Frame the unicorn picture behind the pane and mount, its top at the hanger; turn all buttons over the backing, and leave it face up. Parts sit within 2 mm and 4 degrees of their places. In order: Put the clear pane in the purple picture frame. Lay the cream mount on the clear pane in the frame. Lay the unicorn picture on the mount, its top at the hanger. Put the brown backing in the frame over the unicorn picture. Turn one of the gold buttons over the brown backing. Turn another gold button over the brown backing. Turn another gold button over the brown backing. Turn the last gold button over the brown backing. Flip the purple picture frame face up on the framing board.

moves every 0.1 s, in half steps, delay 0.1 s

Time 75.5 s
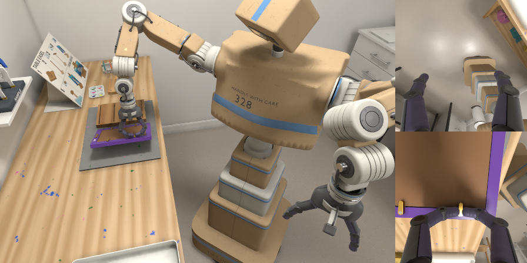C542 R435690451505598480598500521003t500489630i500509630e445586507 L572644321500600500414500552126t500575646i500426647e614571357

R486426572480500497500e573456573
R482432583480500497500
R482444590479500495500
R480456594478500494500
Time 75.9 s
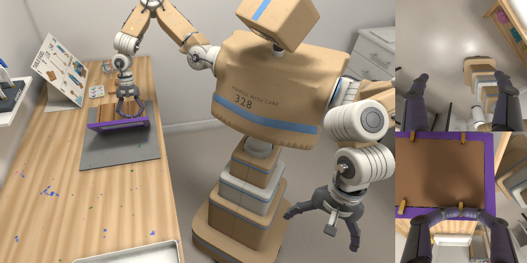C542 R433675464507594465598500521003t500489630i500509630e461577524 L572644321500600500414500552126t500575646i500426647e614571357

R481470593476502495500
R484482583480502497500
R486492572483500497500
R489498560488500497500
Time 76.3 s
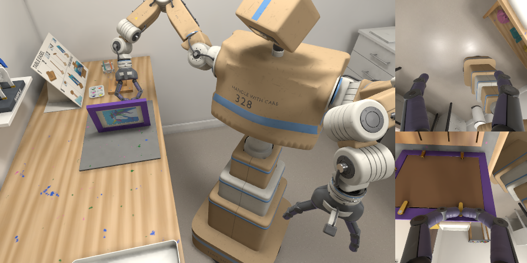C542 R429669482510586450598500520003t500489630i500509630e472577534 L572644321500600500414500552126t500575646i500426647e614571357

R491502549490500497500
R494504536493500498500
R497502520
R500500507500500500500
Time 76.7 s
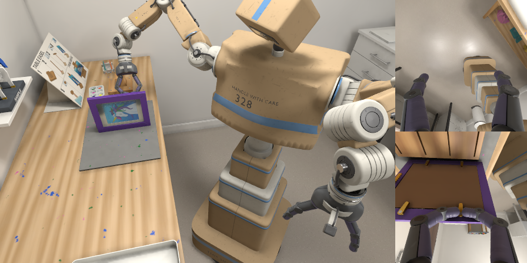C542 R427668493512581443598500520003t500489630i500509630e473580537 L572644321500600500414500552126t500575646i500426647e614571357

hold
hold
Rt500515490i500478484
R503500500500500500500
hold
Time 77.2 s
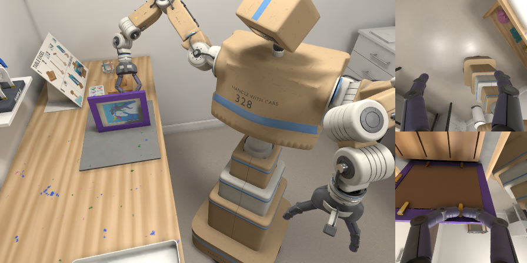C542 R426669494512581442598500520003t500489630i500509630e472580537 L572644321500600500414500552126t500575646i500426647e614571357

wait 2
Rt500508495i500488493
Rt500500499i500499500
Rt500498500i500502500
Rt500495500i500504500
Rt500495500i500505500
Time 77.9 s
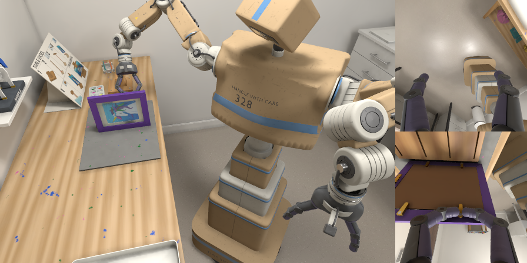C542 R426669494512581442598500520004t500488630i500509630e472581537 L572644321500600500414500552126t500575646i500426647e614571357

Ri500505500
Rt500499500
hold
R501490504t500492500i500509500
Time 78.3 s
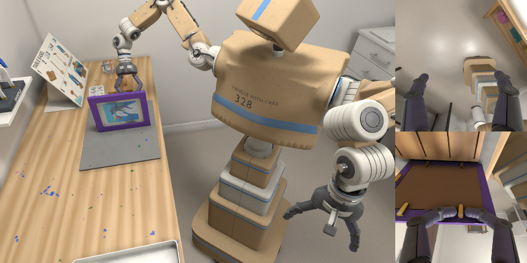C542 R426669494512581442598500520014t500484630i500514630e472581537 L572644321500600500414500552126t500575646i500426647e614571357

R499480513t500492501
R496468518505514496500t500493500
R490458517516538491500t500498500
R486460505525564484500
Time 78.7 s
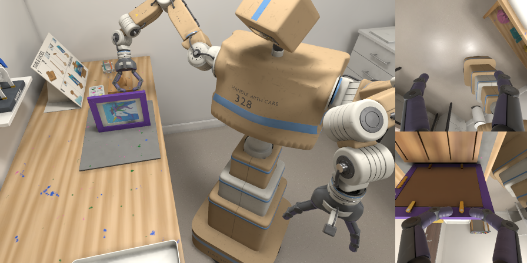C542 R425665496510582444599497514029t500477630i500522630e474579537 L572644321500600500414500552126t500575646i500426647e614571357

R481468491533586478500
R477480479537598476500
R476492471539602476500e470484465
R475500466541604475500e443490450
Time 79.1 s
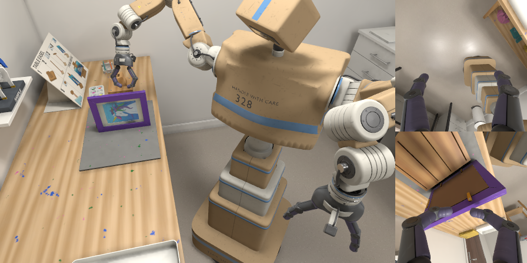C542 R420660494495593464587487453030t500477630i500523630e478573535 L572644321500600500414500552126t500575646i500426647e614571357

R474502465538602474500e424490427
R476500471532588479500
R482500476527570483500
R490500483519548489500
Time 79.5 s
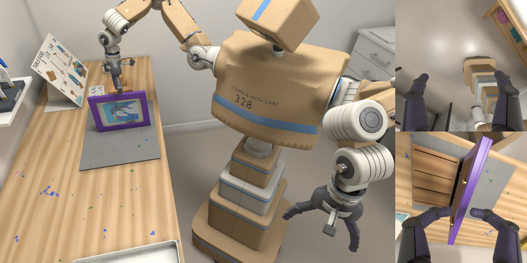C542 R415661489497600493537495407030t500477630i500523630e465571522 L572644321500600500414500552126t500575646i500426647e614571357

R497498492508524494500
R502496499502510499500
R503496500
hold
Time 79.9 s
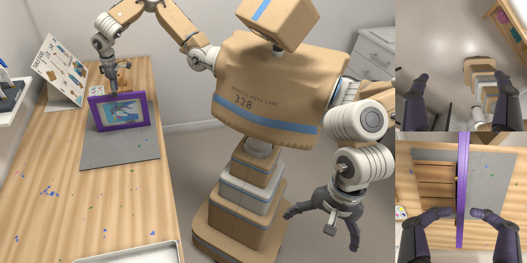C542 R414661487500600500521500402030t500477630i500523630e460571514 L572644321500600500414500552126t500575646i500426647e614571357

hold
hold
hold
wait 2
R504512502t500501500i500499500
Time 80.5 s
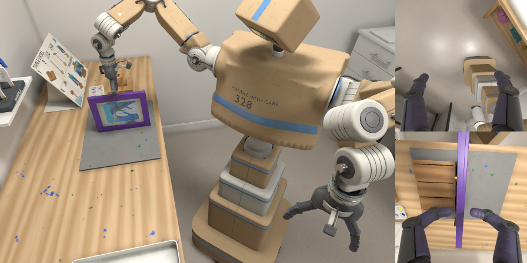C542 R414661487500600500521500402030t500477630i500523630e460571514 L572644321500600500414500552126t500575646i500426647e614571357

R504526502
R504536502
R504536502t500505500i500496500
R504522502i500496500
